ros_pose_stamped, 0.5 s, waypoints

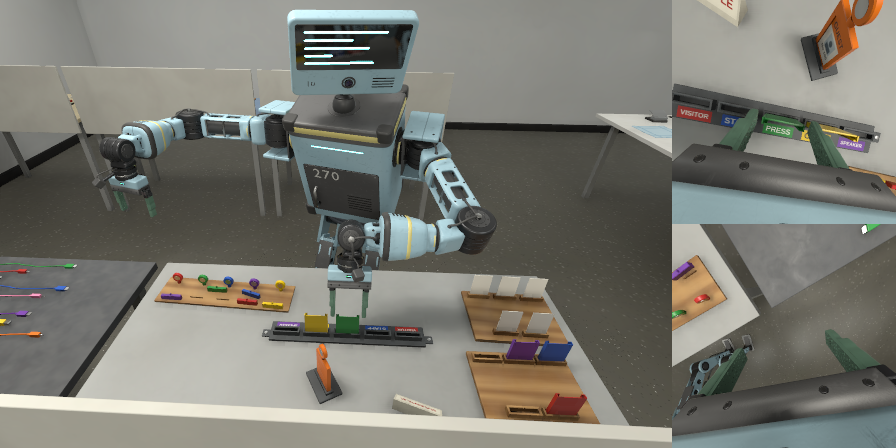R 407 -603 197, 0 0 -100, 1 -100 0, 110. L 510 164 102, 34 10 -93, 29 -96 0, 70. Base. Camera 1147 351 816, -79 -28 -55, -34 94 1
right_pose: {position: {x: 0.4072, y: -0.6028, z: 0.1970}, orientation: {x: 1.000, y: 0.006, z: 0.002, w: 0.001}}
right_gripper: {position: 0.1100}
left_pose: {position: {x: 0.5101, y: 0.1638, z: 0.1024}, orientation: {x: -0.973, y: -0.143, z: -0.181, w: 0.026}}
left_gripper: {position: 0.0702}
base: {forward: 0.0000, left: 0.0000, turn_left: 0.000}

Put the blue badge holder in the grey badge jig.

right_pose: {position: {x: 0.4072, y: -0.6028, z: 0.1974}, orientation: {x: 1.000, y: 0.006, z: 0.002, w: 0.001}}
left_pose: {position: {x: 0.4956, y: 0.2467, z: 0.1397}, orientation: {x: -0.977, y: -0.147, z: -0.153, w: 0.020}}
base: {forward: -0.0001, left: 0.0000, turn_left: 0.000}
